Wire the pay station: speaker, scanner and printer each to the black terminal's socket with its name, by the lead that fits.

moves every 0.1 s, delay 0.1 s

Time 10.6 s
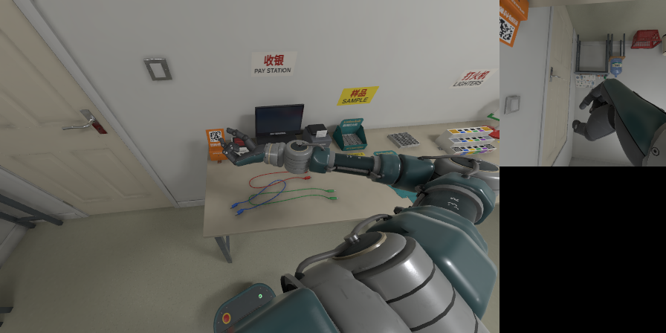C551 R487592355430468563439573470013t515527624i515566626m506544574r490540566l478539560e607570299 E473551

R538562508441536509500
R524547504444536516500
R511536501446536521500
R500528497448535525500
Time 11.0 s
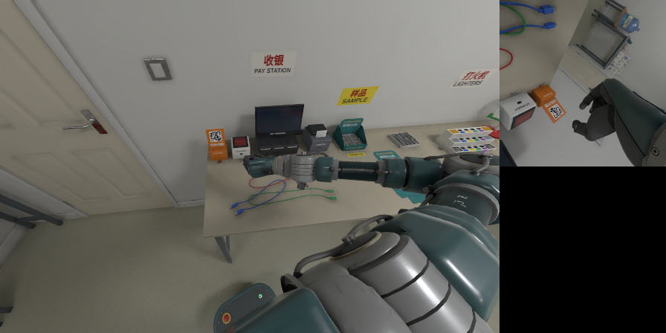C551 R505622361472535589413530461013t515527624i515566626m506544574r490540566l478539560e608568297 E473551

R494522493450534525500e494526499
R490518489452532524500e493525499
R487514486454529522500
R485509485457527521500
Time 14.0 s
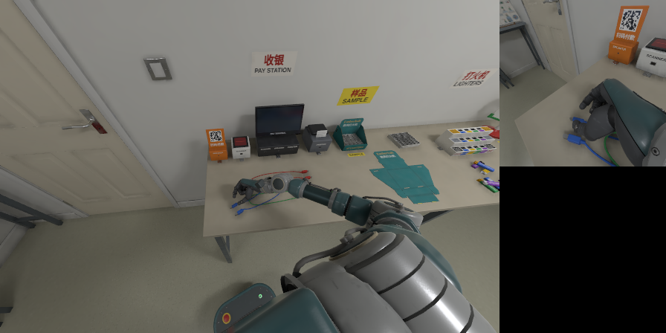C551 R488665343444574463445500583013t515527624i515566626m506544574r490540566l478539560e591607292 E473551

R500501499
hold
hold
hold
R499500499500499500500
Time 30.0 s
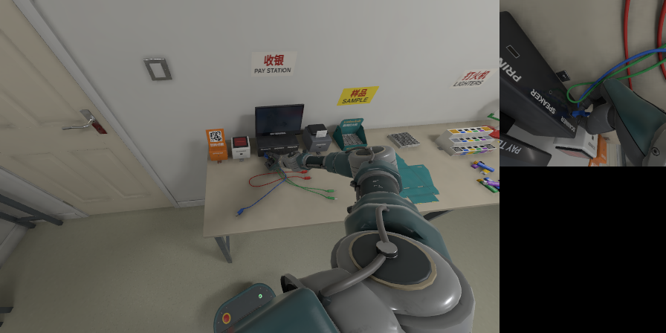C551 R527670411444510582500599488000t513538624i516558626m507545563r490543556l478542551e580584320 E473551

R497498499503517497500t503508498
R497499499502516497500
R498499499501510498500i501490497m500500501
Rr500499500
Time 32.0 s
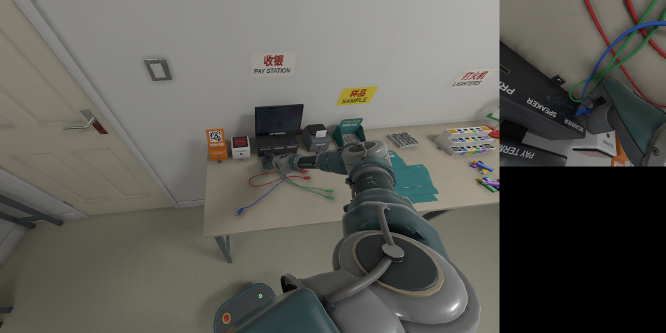C551 R526670414465510593491599486000t510544622i516560626m507546563r489543556l478542551e576583324 E473551

R495496511
R497496511
R498495511
R498495511
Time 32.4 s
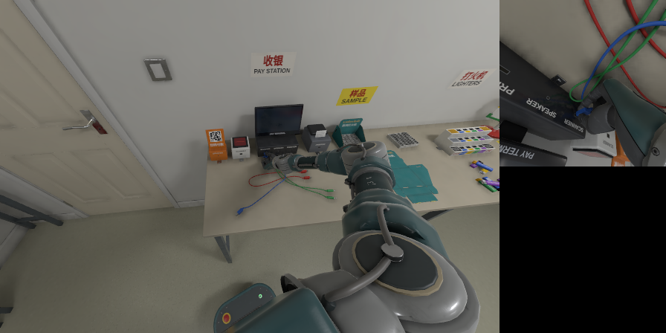C551 R526670414465510593491599487000t510544622i516560626m507546563r489543556l478542551e576584324 E473551

R498495511
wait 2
R496493511
R496492511
hold
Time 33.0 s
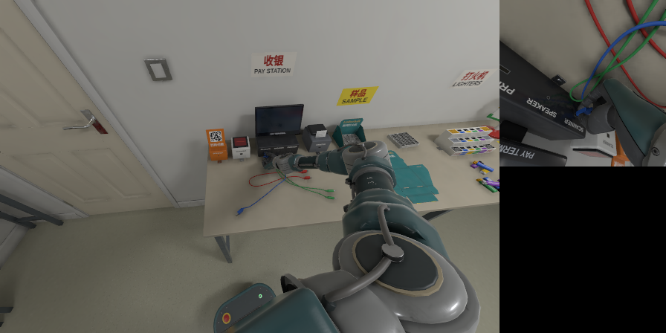C551 R527669414465510593491599486000t510544622i516560627m507546563r489543556l478542551e576583324 E473551

hold
R497494511
R498494511
R499493511
R499492511
R498492511
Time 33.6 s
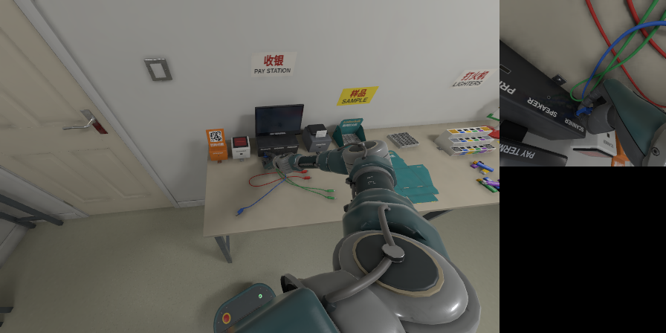C551 R527669413465510593491599486000t509545621i516561627m507546563r489543556l478542551e577583324 E473551

R495492510
R493492510t510528485i508459478
R492493510
R493494510
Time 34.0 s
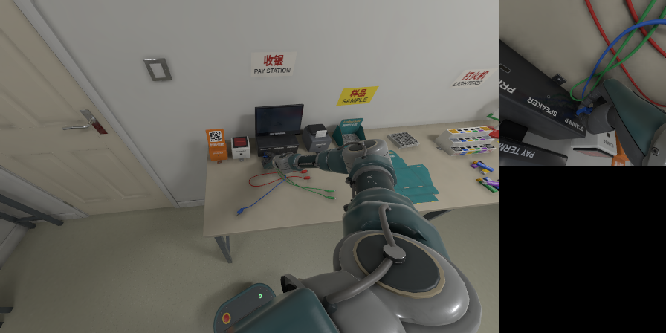C551 R526669413465510593491599486000t510545621i516561627m507546563r489543556l478542551e576582324 E473551

R494495510
R496495510
R497494510
R498494510
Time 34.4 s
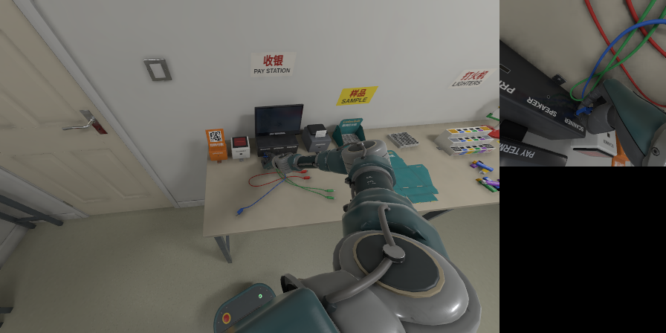C551 R526669414465510593491599486000t510545621i516561627m507546563r489543556l478542551e576583324 E473551

hold
hold
R495492511t511534479i510454471
R495491512t511536478i510452469
R495491512
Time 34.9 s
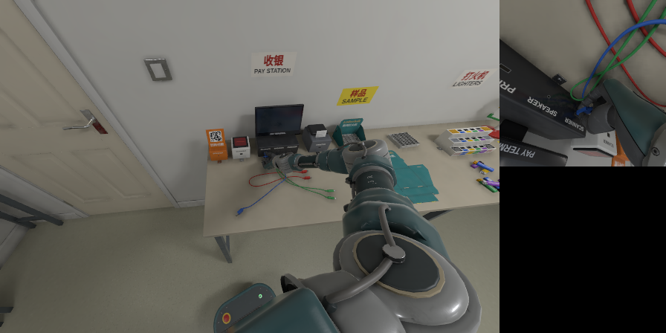C551 R526669414465510593491599486000t510546621i516562627m507546563r489543556l478542551e576583324 E473551

R495492513t511534478
R496493513i511449468
R497494513
R498494513
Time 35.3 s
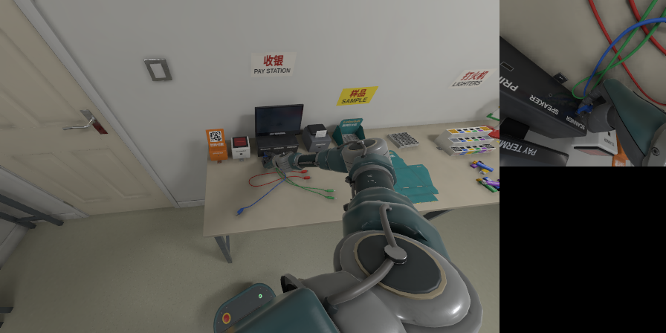C551 R527668414465510593491599486000t510549620i515565627m507546563r489543556l478542551e576582325 E473551

R498493513
R496492512
R493492512
R491493511
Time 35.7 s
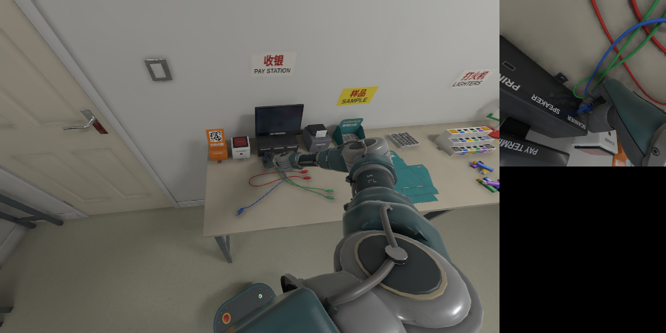C551 R527668415465510593491599486000t509550619i515566627m507546563r489543556l478542551e576581325 E473551

R490494509
R490496509
hold
R494496509
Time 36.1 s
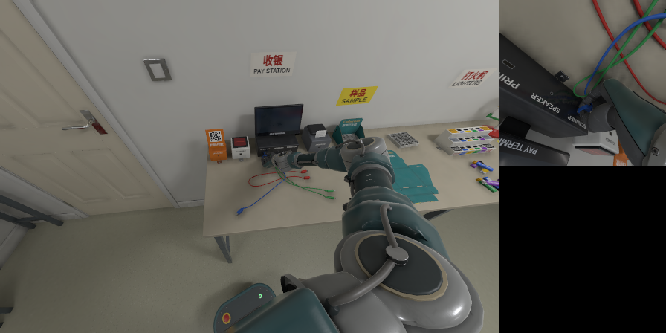C551 R526668415466510593492599486000t511550620i515566627m507546563r489543556l478542551e575581325 E473551

R497495508
hold
hold
R496496506502500499500t509525485i509452475
R497496504503500497500t508520490i508457481l501500499
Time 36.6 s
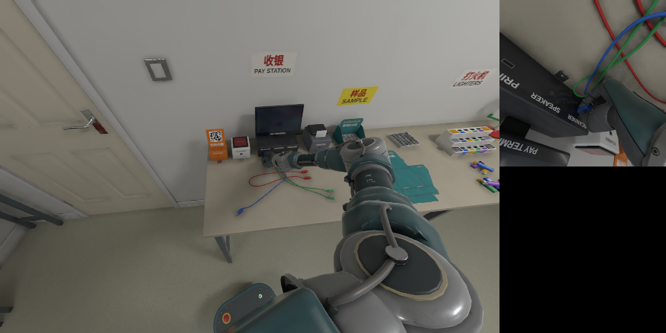C551 R526668415465510593491599486000t511550620i515566627m507546563r489543556l478542551e575582325 E473551

R497497501503499496500t507516492i506461484
R498498499504499495500t507514494i506464486
R499497497504499495500t506514494i505467487
R499497497503499496500t505514494i504470488
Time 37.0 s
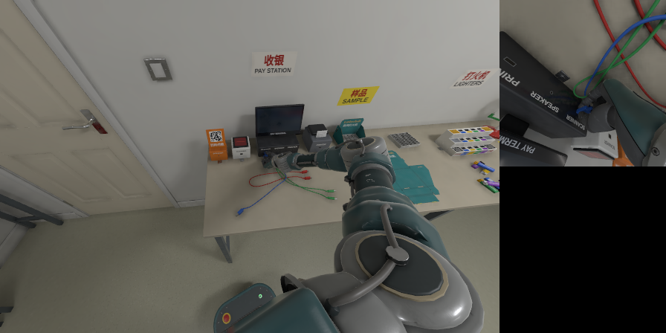C551 R526669414465510593497599489000t512546622i516563627m507545563r489543556l478542551e575581324 E473551

R499497497t505514494i504472489
R500497498501500499500t504514494
Rt504513495i502473490
Ri502474490
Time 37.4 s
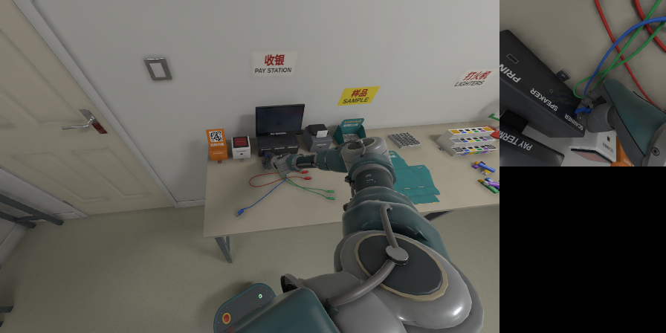C551 R526669413465509593501600491000t513544622i518563627m507545563r489543556l478542551e576581323 E473551

Rt503509496i501480493
Rt500503499i499493498
R500498499t500499500i501500500
Rt500499500i500501500
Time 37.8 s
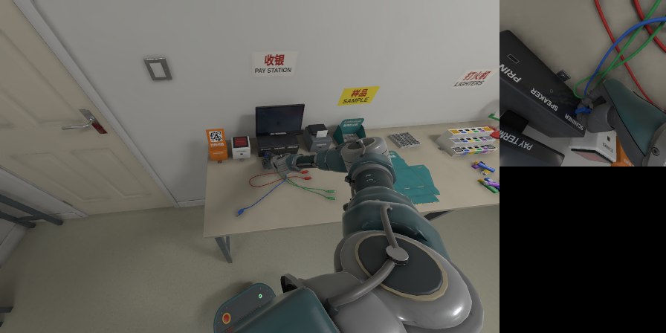C551 R527668413465509593501600491000t513544623i518563628m507545563r489543556l478542551e576581323 E473551

R499499499t500498500i500501500
Rt500497500i500501499
R500500497t501493501i500502499m500499502r500499501l500499501
R507499492t501490501i498501498m500499505r500500503l501497503
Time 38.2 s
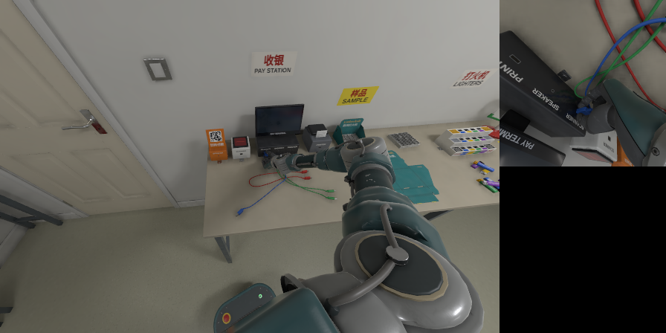C551 R526668413465509593501600491000t513542623i517567628m507545563r489543556l478542551e576581324 E473551

R516499485t502491501i498499498m500500506r500499505l500499504
R525497478t501494501i498497499m500500506r501497505l500499503
R530493474t501497501m500499505r500498505l501499505
R527485473m500499504r500499504l501499504
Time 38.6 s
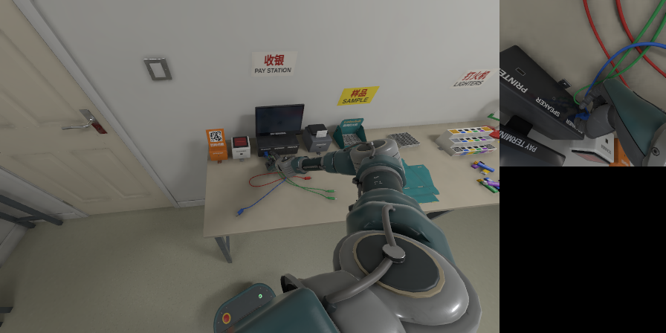C551 R533668408465509593501600491008t515532624i516566625m507544569r490542561l478540554e583580320 E473551

R520477475t501496500i500501500m499499503l501500504
R511468477501499500500t500496500i500502500m499500502r500500502l500500502
R506464478502498499500
R500470479504495497500
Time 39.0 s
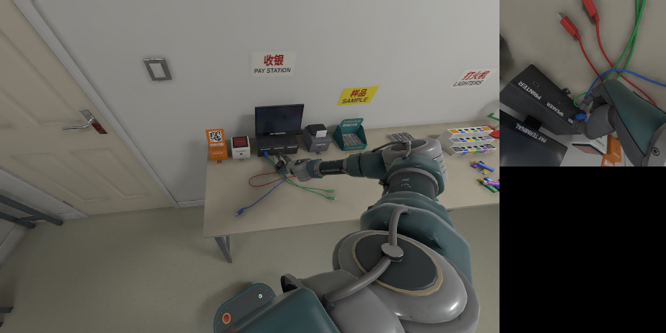C551 R542659398465509593501600491011t515528624i515566626m506543573r490540565l479539559e595572313 E473551

R496481479507491494500
R492491478510486491500
R489495477513483490500
R487496476514482489500
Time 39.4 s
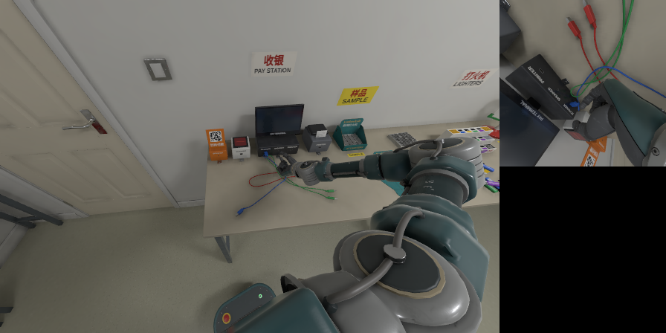C551 R540650389454504589510599501013t515527624i515567626m506543574r490540566l479539559e601567307 E473551

R488496475515481489500
R488496476515481489500
R487497476514481489500
R486498477514481488500
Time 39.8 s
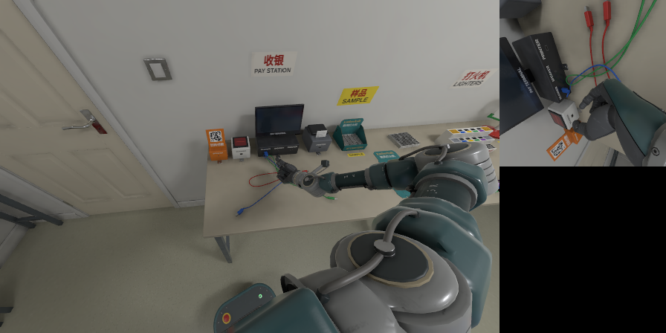C551 R535649379432496573523594526013t515527625i515567626m506543574r490540566l479539559e604567304 E473551

R487498477515481488500
R487498478515481489500
R486499478514481489500
R486500479514481488500
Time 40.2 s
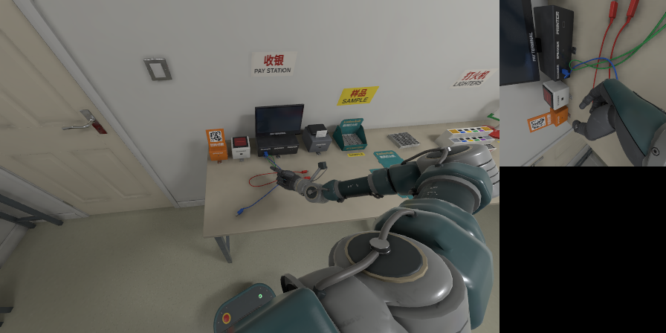C551 R528648369413497550527581552013t515527624i515567626m506543574r490540566l479539559e604568303 E473551

R486500480514481488500
R486501481514481488500
R485502481515481489500
R484504482515481489500
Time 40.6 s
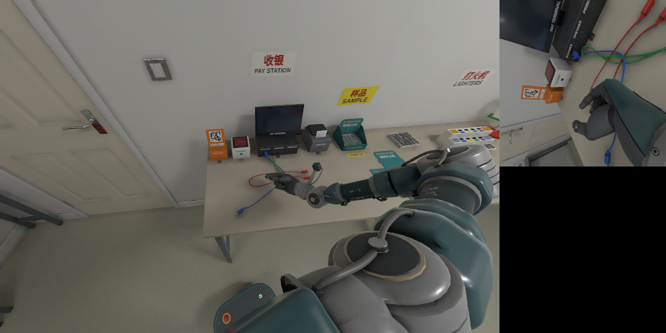C551 R522649360403506524522564574013t515527625i515567626m506543574r490540566l479539559e605568303 E473551

R484504483514482488500
R485504483514482488500
R484505483514481489500
R483506484514481489500
